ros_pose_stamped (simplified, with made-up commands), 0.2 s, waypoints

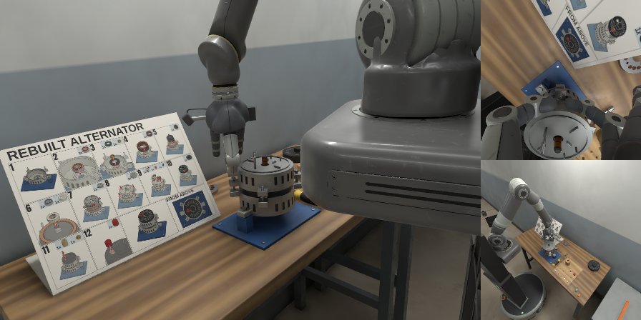R 452 -174 133, 0 0 -100, 57 -82 0, 13, tips 0 -20 158, 30 125 156, 0 17 161, -30 125 157. Base. Camera 21 530 433, 47 -82 -31, -88 -48 -7
pose: {position: {x: 0.4515, y: -0.1737, z: 0.1326}, orientation: {x: -0.954, y: -0.300, z: 0.001, w: 0.001}}
gripper: {position: 0.0132}
thumb: {thumb_x: 0.0000, thumb_y: -0.0196, thumb_z: 0.1581}
index: {index_x: 0.0303, index_y: 0.1249, index_z: 0.1565}
middle: {middle_x: 0.0000, middle_y: 0.0169, middle_z: 0.1607}
ring: {ring_x: -0.0303, ring_y: 0.1248, ring_z: 0.1567}
base: {forward: 0.0000, left: 0.0000, turn_left: 0.000}

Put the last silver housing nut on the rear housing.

pose: {position: {x: 0.4515, y: -0.1737, z: 0.1826}, orientation: {x: -0.954, y: -0.300, z: 0.001, w: 0.001}}
gripper: {position: 0.0137}
thumb: {thumb_x: 0.0000, thumb_y: -0.0201, thumb_z: 0.1581}
index: {index_x: 0.0303, index_y: 0.1248, index_z: 0.1566}
middle: {middle_x: 0.0000, middle_y: 0.0171, middle_z: 0.1606}
ring: {ring_x: -0.0303, ring_y: 0.1249, ring_z: 0.1566}
